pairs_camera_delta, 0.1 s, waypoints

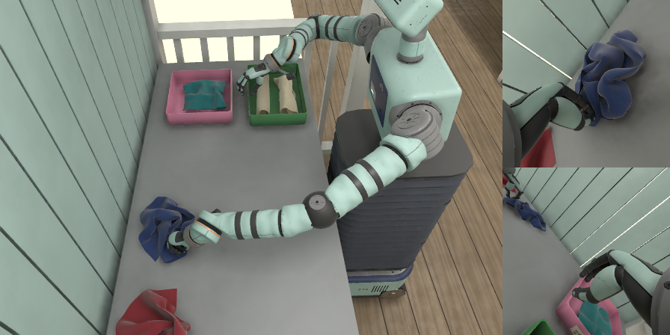R -13 -263 1389, -31 68 66, -91 -1 -42, 22, tips 13 22 105, 18 56 106, 3 57 106. L -206 245 1179, -2 64 77, 99 13 -8, 0, tips 12 -35 103, 18 -44 105, 3 -44 105. Base. Camera 1067, -2 -65 -76

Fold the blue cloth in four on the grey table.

R: position x=+0 y=+0 z=+0 rotation rx=+0.1 ry=+0.3 rz=-0.1 grip=+1 thumb thumb_x=+0 thumb_y=+0 thumb_z=+0 | L: position x=-1 y=+0 z=+1 grip=+3 thumb thumb_x=+0 thumb_y=+3 thumb_z=+1 index index_x=+0 index_y=-5 index_z=+1 middle middle_x=+0 middle_y=-2 middle_z=+1 | base forward=+0 left=+0 turn_left=+0.0
